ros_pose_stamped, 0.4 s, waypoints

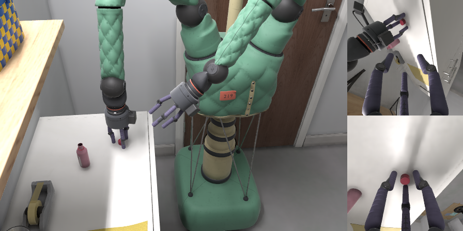R 330 -470 14, 0 0 -100, -76 65 0, 42. L 391 -336 156, 9 -75 -66, -8 65 -75, 60. Camera 1192 -362 845, -76 7 -64, 9 100 0
right_pose: {position: {x: 0.3297, y: -0.4700, z: 0.0136}, orientation: {x: 0.419, y: -0.908, z: -0.001, w: 0.001}}
right_gripper: {position: 0.0417}
left_pose: {position: {x: 0.3914, y: -0.3365, z: 0.1562}, orientation: {x: -0.056, y: 0.909, z: -0.412, w: 0.027}}
left_gripper: {position: 0.0598}

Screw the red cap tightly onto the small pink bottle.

right_pose: {position: {x: 0.3296, y: -0.4703, z: 0.0138}, orientation: {x: 0.419, y: -0.908, z: 0.000, w: 0.001}}
right_gripper: {position: 0.0000}
left_pose: {position: {x: 0.3924, y: -0.3365, z: 0.1556}, orientation: {x: -0.056, y: 0.909, z: -0.412, w: 0.027}}
